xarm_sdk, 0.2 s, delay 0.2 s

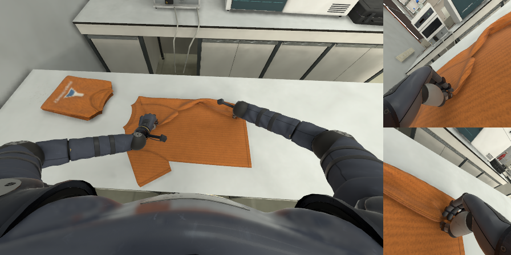R 586 -222 19, 0 -1 -100, 91 -42 1, 12, tips 16 32 125, 21 60 126, 4 59 126, -12 59 122, -28 61 109. L 494 221 33, 34 0 -94, -94 0 -34, 0, tips 13 -41 124, 21 -49 125, 2 -49 126, -13 -47 121, -28 -49 109. Base. Head 3 62. Camera 114 4 726, 47 3 -88, 5 -100 0
right.set_servo_cartesian([586.3, -222.0, 19.0, 179.6, 0.3, 65.3])
right.set_gripper_position(108)
right.move_thumb(15.6, 32.4, 124.5)
right.move_index(21.2, 60.0, 125.5)
right.move_middle(3.9, 59.2, 125.5)
right.move_ring(-12.3, 59.1, 121.8)
right.move_little(-27.9, 61.1, 109.1)
left.set_servo_cartesian([493.8, 221.0, 33.1, -160.1, -0.1, -90.2])
left.set_gripper_position(0)
left.move_thumb(13.4, -40.8, 123.9)
left.move_index(21.5, -49.0, 125.2)
left.move_middle(1.8, -48.9, 125.6)
left.move_ring(-12.6, -47.1, 121.4)
left.move_little(-27.8, -49.4, 109.0)
base.move(0.0, 0.0, 0.0)
head.move(3.1, 62.0)

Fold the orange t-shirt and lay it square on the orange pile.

right.set_servo_cartesian([588.2, -223.1, 18.0, 179.7, 0.3, 65.3])
right.set_gripper_position(0)
right.move_thumb(15.0, 40.2, 124.7)
right.move_index(21.3, 50.9, 125.8)
right.move_middle(3.9, 50.2, 125.7)
right.move_ring(-12.3, 49.9, 121.9)
right.move_little(-27.5, 52.9, 109.1)
left.set_servo_cartesian([493.9, 221.2, 33.3, -160.1, -0.1, -90.2])
left.move_thumb(19.8, -75.7, 104.5)
left.move_index(18.5, -28.4, 114.6)
left.move_middle(5.6, -37.5, 119.1)
left.move_ring(-12.6, -47.9, 122.0)
left.move_little(-27.8, -49.3, 109.0)
head.move(3.3, 61.9)
